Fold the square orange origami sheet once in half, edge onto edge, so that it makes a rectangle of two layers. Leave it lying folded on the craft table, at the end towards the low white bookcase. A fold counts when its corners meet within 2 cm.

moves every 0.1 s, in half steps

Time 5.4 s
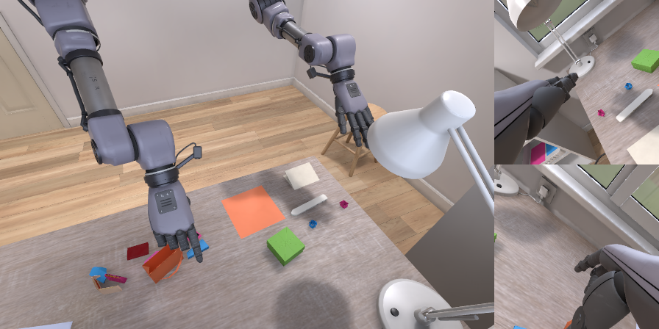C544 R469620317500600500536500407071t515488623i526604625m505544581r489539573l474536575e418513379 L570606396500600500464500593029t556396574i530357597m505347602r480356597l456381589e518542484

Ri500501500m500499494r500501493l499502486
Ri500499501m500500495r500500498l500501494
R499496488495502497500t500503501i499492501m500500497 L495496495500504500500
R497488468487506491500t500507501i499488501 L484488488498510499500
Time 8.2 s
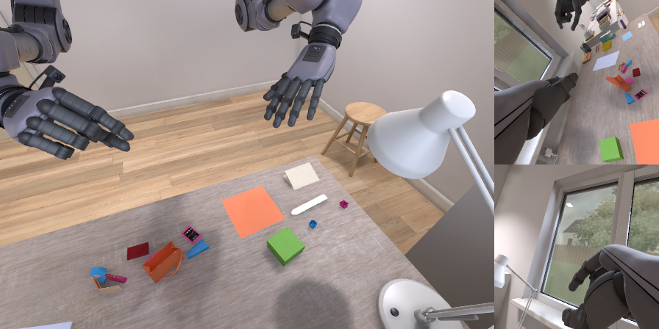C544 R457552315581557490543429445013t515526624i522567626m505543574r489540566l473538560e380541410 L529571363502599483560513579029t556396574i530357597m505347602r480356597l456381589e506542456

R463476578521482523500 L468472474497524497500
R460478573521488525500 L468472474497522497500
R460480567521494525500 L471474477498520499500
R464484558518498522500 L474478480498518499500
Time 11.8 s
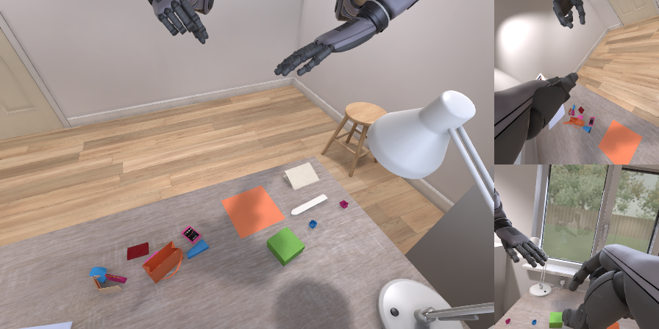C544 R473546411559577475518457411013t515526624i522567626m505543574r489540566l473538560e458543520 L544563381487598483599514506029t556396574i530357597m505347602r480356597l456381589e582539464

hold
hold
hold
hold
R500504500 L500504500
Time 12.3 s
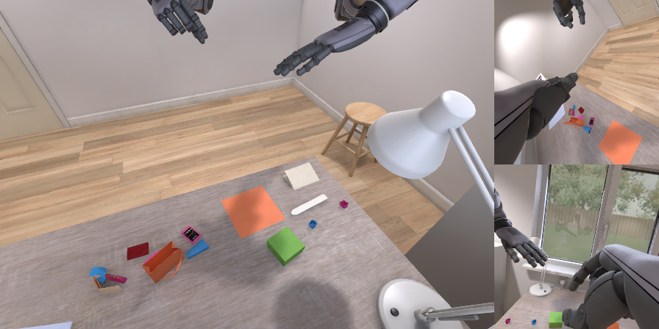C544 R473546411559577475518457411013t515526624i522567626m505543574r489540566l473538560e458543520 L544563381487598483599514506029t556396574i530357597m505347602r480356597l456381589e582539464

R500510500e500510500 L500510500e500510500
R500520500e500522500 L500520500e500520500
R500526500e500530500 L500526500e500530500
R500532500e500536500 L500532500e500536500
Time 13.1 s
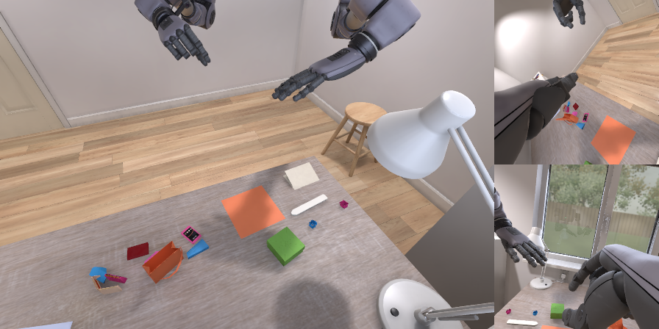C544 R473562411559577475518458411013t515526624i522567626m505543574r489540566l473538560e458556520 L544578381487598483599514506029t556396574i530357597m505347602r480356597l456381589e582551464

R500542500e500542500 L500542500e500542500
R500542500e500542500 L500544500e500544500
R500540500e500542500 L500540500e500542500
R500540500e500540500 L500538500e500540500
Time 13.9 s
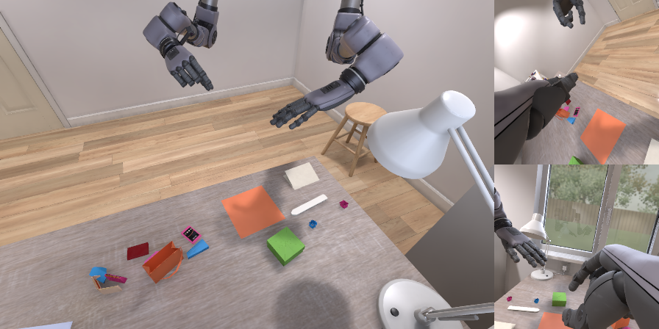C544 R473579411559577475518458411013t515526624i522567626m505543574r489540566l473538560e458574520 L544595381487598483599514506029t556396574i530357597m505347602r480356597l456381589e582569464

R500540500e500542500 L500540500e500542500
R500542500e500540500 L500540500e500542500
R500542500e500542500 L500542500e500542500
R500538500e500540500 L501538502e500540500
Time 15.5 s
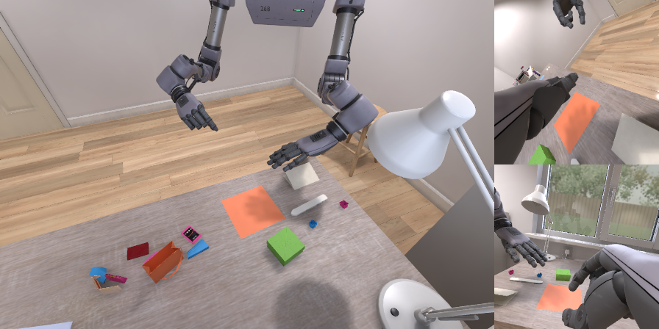C544 R473616411559577475518457411013t515526624i522567626m505543574r489540566l473538560e458610520 L544632381487598483599514506029t556396574i530357597m505347602r480356597l456381589e582605464

R500540500e500542500 L500540500e500542500
R500534500e498540499 L500534500e499540498
R500528500e497538497 L500528500e499538498
R500518500e498526499 L500518500e499526498
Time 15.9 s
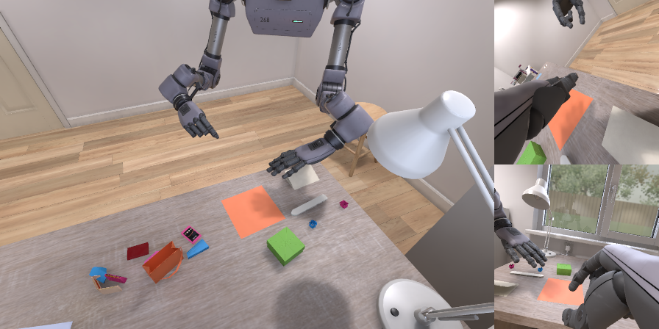C544 R473622411559577475518457411013t515526624i522567626m505543574r489540566l473538560e458619520 L544639381487598483599514506029t556396574i530357597m505347602r480356597l456381589e582614464

R500510500e500512500 L500510500e499512498
hold
hold
L498516484
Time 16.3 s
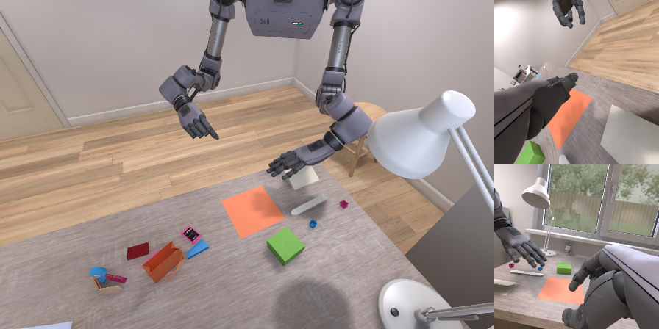C544 R473623411559577475518457411013t515526624i522567626m505543574r489540566l473538560e458620520 L544640381487598483599514506029t556396574i530357597m505347602r480356597l456381589e582616464

R500502500 L495534468
L494546454
L492552448
L492554446
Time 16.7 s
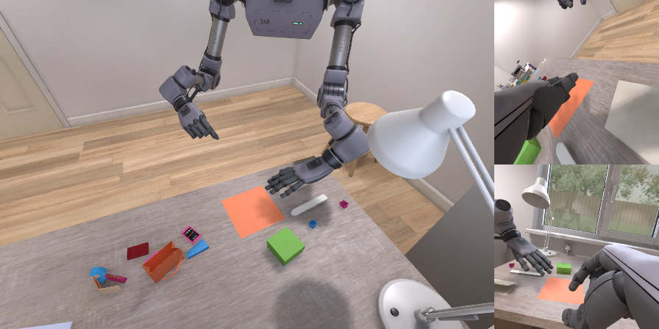C544 R473623411559577475518457411013t515526624i522567626m505543574r489540566l473538560e458620520 L542650371488598484599514506029t556396574i530357597m505347602r480356597l456381589e582612457

L492554446
L491548453
L493542460
L496530478
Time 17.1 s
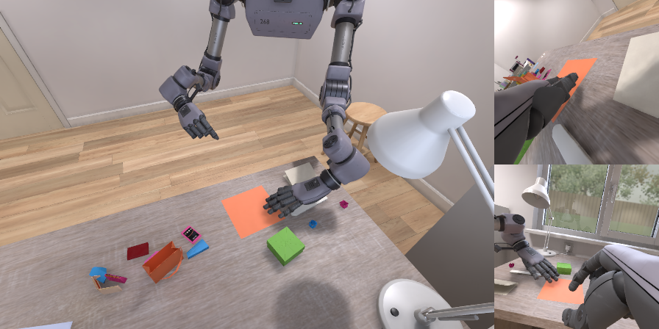C544 R473623411559577475518457411013t515526624i522567626m505543574r489540566l473538560e458620520 L541660361487598484599514506029t556396574i530357597m505347602r480356597l456381589e580605447

L498522494
L501518502500500500500
L500512500
hold
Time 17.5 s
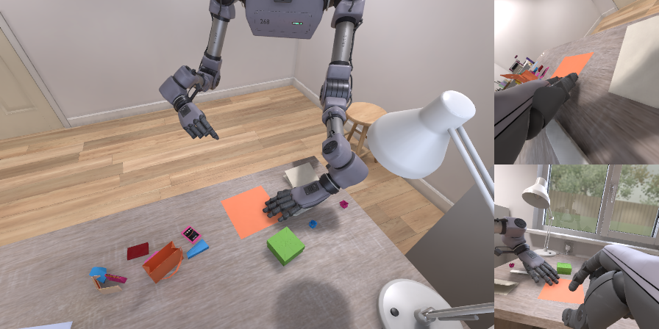C544 R473623411559577475518458411013t515526624i522567626m505543574r489540566l473538560e458620520 L541663361487598484599514506030t556396574i530356596m505346602r480356597l456381589e580603445

L500504500
hold
Li500502502
R500502500 L499502502m500501501
R502512499493500498500 L494502510
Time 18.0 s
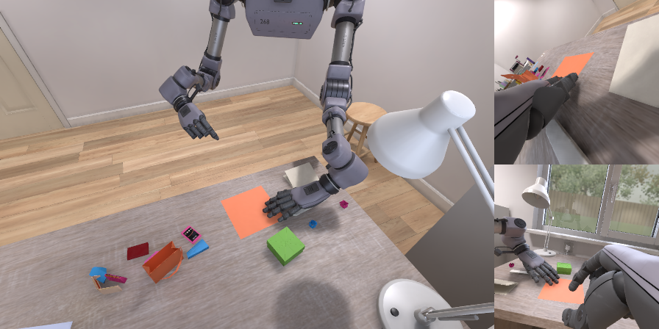C544 R473623411559577475518457412013t515526624i522567626m505543574r489540566l473538560e458620520 L540663361487598483599514506030t556396574i530356596m505346602r480356597l456381589e580603445

R506524498486500495500 L490504517499502498500i500502502m500501501
R506536500481500493500 L485504527499504498500i500502502
R508540498479500491500 L481504530501506498500m500501501
R507542496476500490500 L479504531
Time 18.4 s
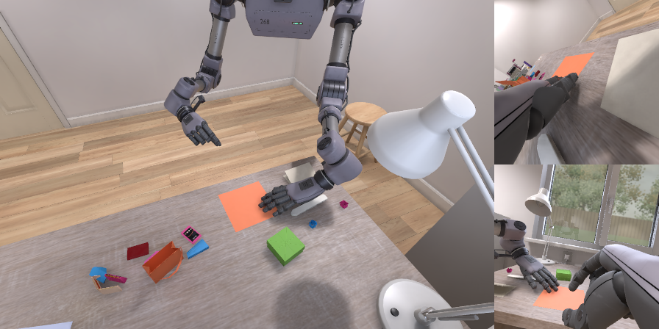C544 R475631410563569464515444419013t515526624i522567626m505543574r489540566l473538560e459621524 L537663366486598484599514503029t556396574i530357596m505346602r480356597l456381589e578606449

R507540496475500490500 L481504530501504498500
R508542498477500492500 L479504531499506498500i500502503
R508544498477500492500 L479506531499506498500m500501501
R509542495477502492500 L479504531499506498500
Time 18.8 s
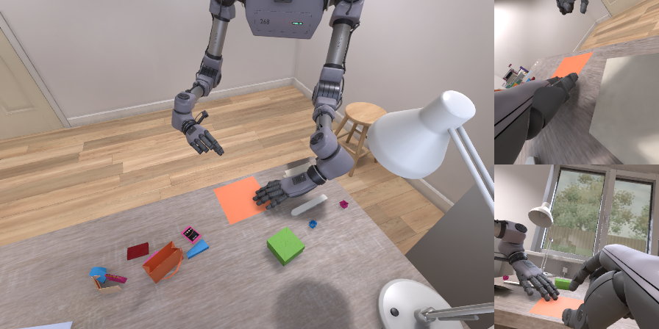C544 R477639408568557453511429430013t515526624i522567626m505543574r489540566l473538560e459621525 L533663372485598484599515500030t556396574i530356596m505347602r480356597l456381589e576609454

R509542495477502492500 L479504531501506498500
R509542495477500492500 L479504531
R507542496477498492500 L481504530501504498500
R507542494475500490500 L483504528499506498500
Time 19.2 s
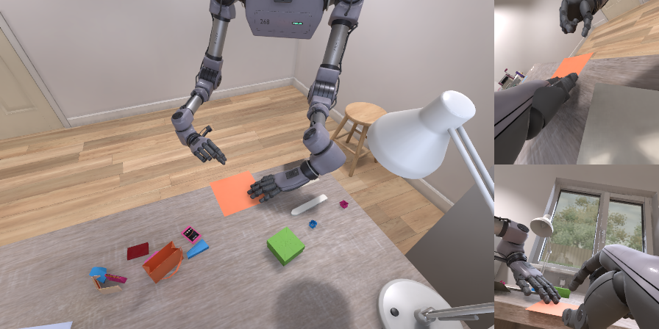C544 R479648407571543444505418443013t515526624i522567626m505543574r489540566l473538560e459621520 L528663378485598485599515497029t556396574i530356597m505347602r480356597l456381589e573611459

R507542496477500492500 L487504522i500503503
R507536496479500493500 L494496514
R507528496484500494500 L498490507
R504518499491500496500 L498492501
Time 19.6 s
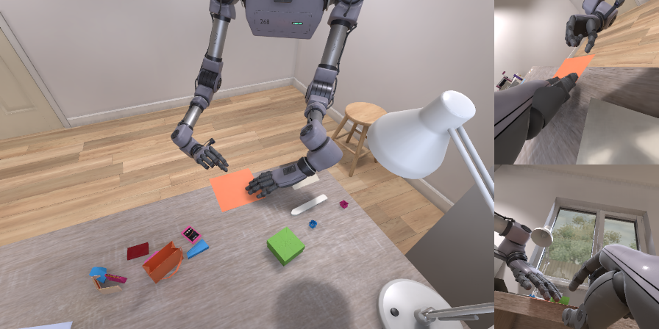C544 R480654406572531439501411455013t515526624i522567626m505543574r489540566l473538560e460619510 L527662380485598485599514496028t556396574i530359599m505347603r480356597l456381589e571612462

Li500499499m500499499
Li500498498
hold
R501500498 L503498497i500499499
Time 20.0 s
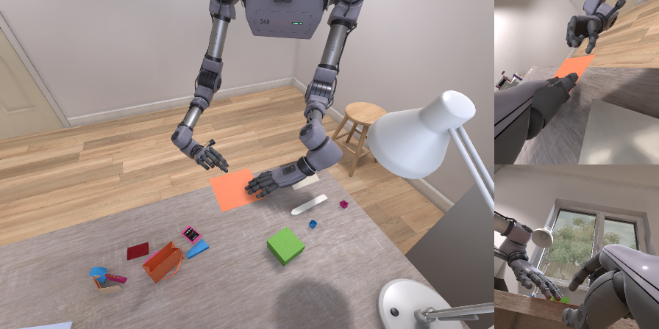C544 R481655406573530438500410456013t515526624i522567626m505543574r489540566l473538560e460619508 L527662380486598485599514495029t556396574i530357597m505346602r480356597l456380589e571612461

R510500483 L514496475500502500500
R516500469 L525496454
R520498459500498500500 L528500451
R516498460 L520506468
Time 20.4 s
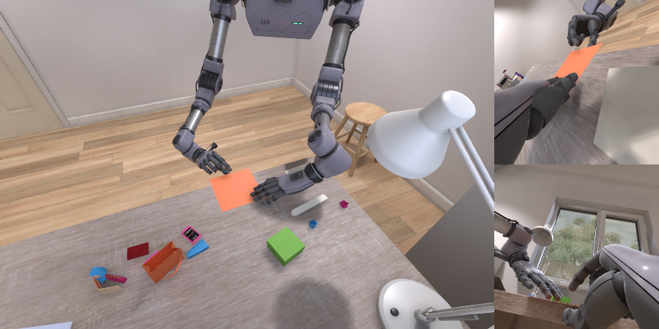C544 R484655399573530439501410456013t515526624i522567626m505543574r489540566l473538560e462618503 L532661372486598485599514495029t556396574i530357597m505346602r480356597l456380589e574609454

R510500475 L507512488
R505500486 L501512498500502500500
R502500493 L501508502
hold
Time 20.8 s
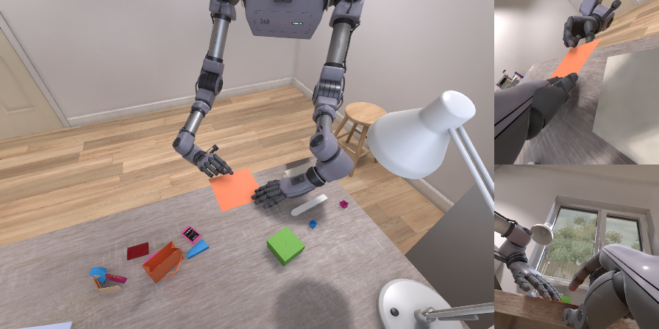C544 R485654396573530439501410456013t515526624i522567626m505543574r489540566l473538560e463616497 L532663371485598485599514494030t556396574i530356596m505346601r480356597l456380589e575607451

Lm500501501
Rt500502500i500498500
Rt500505500i499494500 Li500502502
Lm500501502
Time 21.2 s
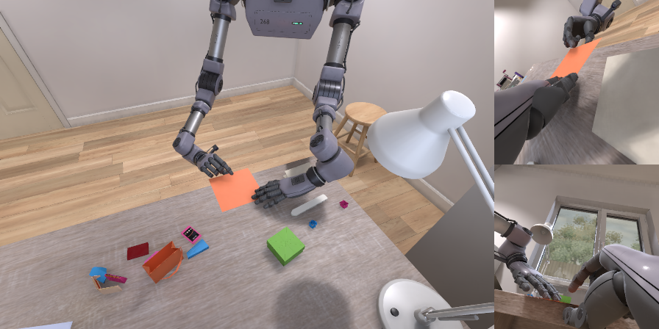C544 R485655396573531439501410456008t515529624i522563626m505543574r489540566l473538560e463616497 L532663371485598485599514494030t556396574i530356596m505346601r480356597l456380589e575607451

Rt500504500i499494500
Rt500504500i499494500 Lm500502502
Ri499494499 Li500502502m500501501
Rt500504500i499493499 Lm500502502
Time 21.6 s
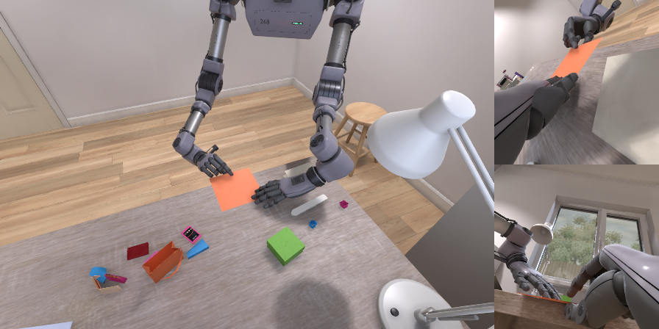C544 R485655396573531439501410456000t515534624i521555625m505543574r489540566l473538560e463616497 L532663371485598485599515494030t556396574i530356596m505346601r480356597l456380589e575607451

Rt500504500i499494500 Li500502503
Rt500504500
Rt500504500i499495499 Lm500502502
R500498500t500504500i500495498 Li500502502m500502502
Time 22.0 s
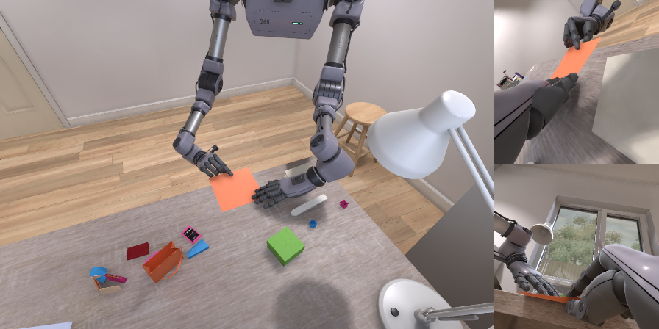C544 R485655396573531439501410456000t515538625i521551626m505543574r489540566l473538560e463616497 L532663371484598485599515494030t556396574i530356597m505346602r480356597l456380588e575607451

R499490498t500505500 Li500501501
R501482496502500501500t500506500 Li500502502
R505478495514500506500t501507500 Lm500502502
R505476495528500511500t501508499
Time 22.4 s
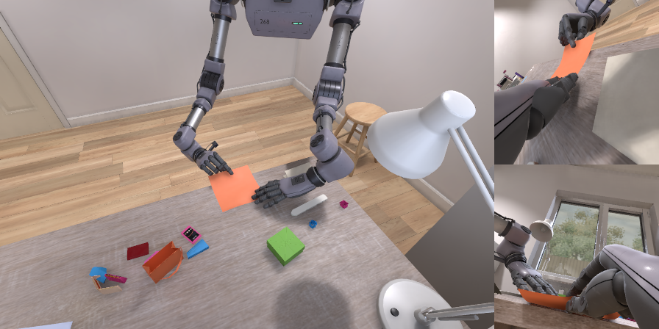C544 R485651395573535441503412452000t514540626i521551626m505543574r489540566l473538560e464618502 L532663371484598485599515494029t556396574i530357597m505347602r480356597l456380588e575607451

R504476493535500513500t501506498i500497499
R504478491537500513500t501507497i499495498m500500498r500500498l500500498 Li500502503
R505478488537500513500m500500497
R505480488535500515500r500501498l500500498 Li500502502
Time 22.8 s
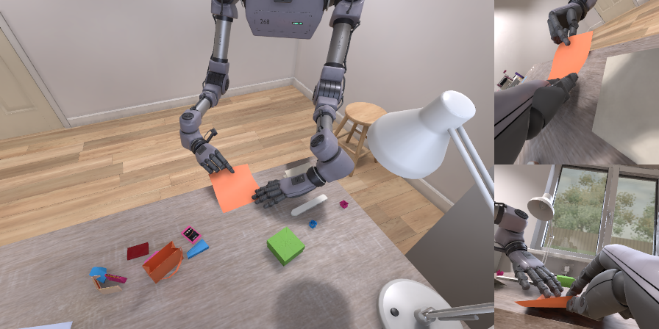C544 R486647393568558455512431429000t514541625i521552626m505543572r489540564l473538558e469621508 L532663371484598485599515494029t556396574i530356597m505347602r480356597l456380588e575607451

R505482486535502515500m500500498r500501498 Li499505505
R505484486537502515500 Li499504504
R505484486537500515500l500501499 Li500502502
R504484484537500515500 Lm500501501
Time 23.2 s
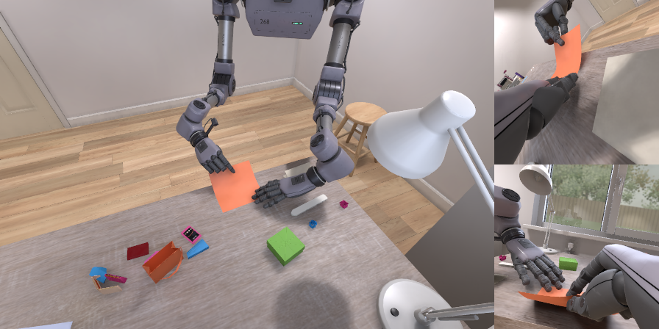C544 R487644391560575473518455413000t514541625i521552626m505543570r489541563l473538557e476621503 L532663371484598485599515494029t556396574i530357597m505347602r480356597l456380588e575607451

R506486484537500515500t501506499
R508488483535500515500 Lm500501501
R508490483536500517500
R507490481538500517500
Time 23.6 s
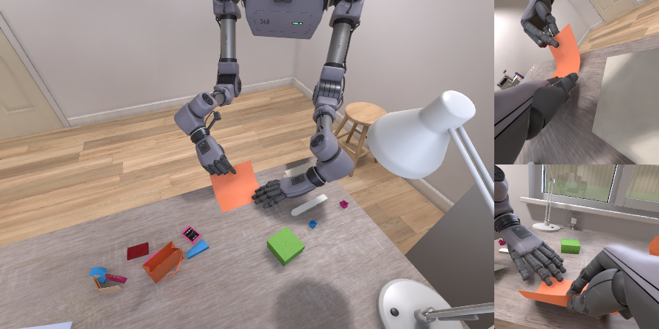C544 R488642388551586495522482404000t514542625i521553626m505543570r489541563l473539556e483616491 L532663371484598485599515494029t556396574i530357597m505347602r480356597l456380588e575607451

R507490481537500515500
R507490481537500515500 Li500503502m500501502
R507492481535500515500
R509494481535500515500
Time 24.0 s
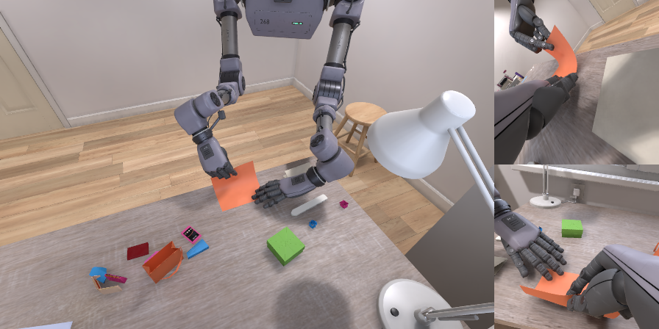C544 R489640385541589519522511403000t514542625i521553626m505543570r489541563l473539556e487608476 L532663371484598485599515494029t556396574i530357596m505346602r480356597l456380588e575607451

R507496481537498515500 Li500501501
R509498479535498513500 Li500500501
R508498477522500511500
R511498478510500506500 Li500502503
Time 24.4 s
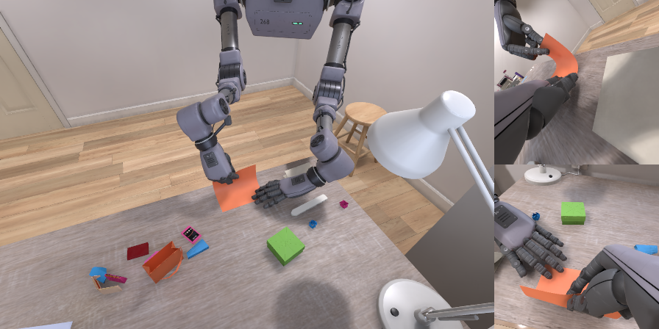C544 R491639381534586538520532408000t514542625i521553626m505543570r489541563l473539556e489597464 L532663371485598485599515494030t556396574i530357596m505346602r480356597l456380588e575607451

R509500479
R509502479
R509504479t501502499i499496499m500500501r500500501l500499501
R511506480496500499500t501501499i500497499m500500502r500499502l500499502 Li500502503
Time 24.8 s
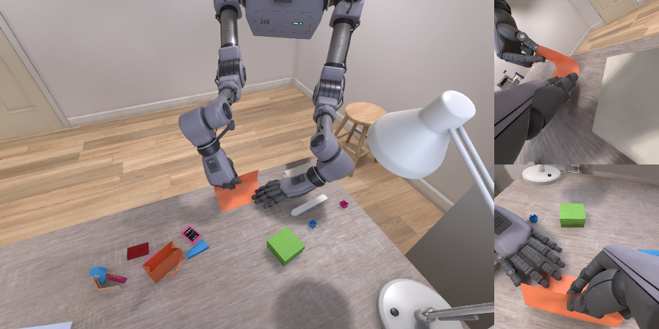C544 R493640376533586538521533408000t514541625i521552626m505543571r489541563l473538557e488592459 L532663371484598485599515494029t556396574i530357597m505346602r480356597l456380588e575607451

R509506479489500497500t501496499i500502499m500500504r500499503l500499503
R507506481484500494500t501500499i500500499
R504506484481500493500t501497500i500503500 Li500503503
R504508484481502493500t501498500 Li499504504l500498497
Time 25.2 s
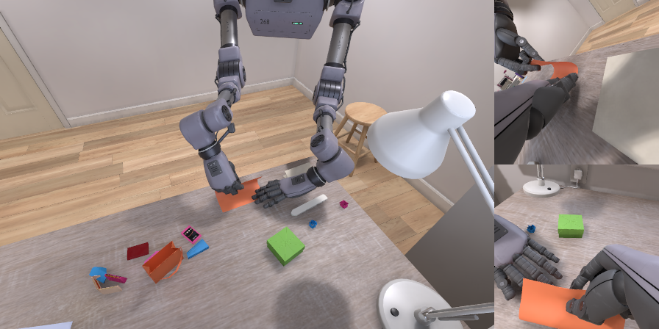C544 R495641372537588528522521405000t515539625i521554625m505543574r489540566l473537560e488592459 L532663371484598485599515494029t556396574i530357597m505347602r480356597l456380588e575607451

R502508485483502492500t501494500i500506500 Li500503503m500501501
R505508486483500492500t500498500i500502500 Li500502502
R505508486481500493500t500496500i500504500
R505508488484500494500t500495500i501505500 L501504502
